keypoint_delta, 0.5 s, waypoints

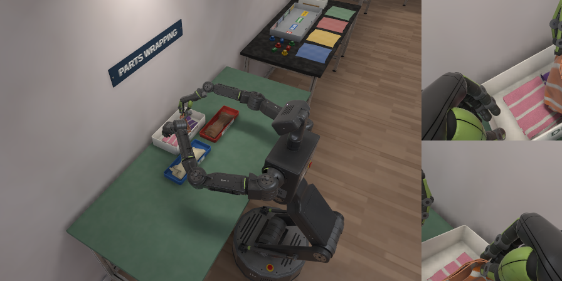R -184 1225 1380, -29 87 -40, -96 -28 8, 0, tips 14 38 125, 21 53 126, 4 51 126, -13 47 122, -28 49 109. L -227 1239 1225, 11 96 26, 82 6 -57, 16, tips 15 -31 125, 21 -62 125, 4 -63 125, -13 -63 122, -28 -65 110. Base. Camera 1407, -1 73 69, 100 1 0

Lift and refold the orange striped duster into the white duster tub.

R511492514474472467475472475t503523491i498486495m500494497r500500500l500501500 L500500500504500497496500503t500500499i500501500m500500500r500500500l500500500 B500500500
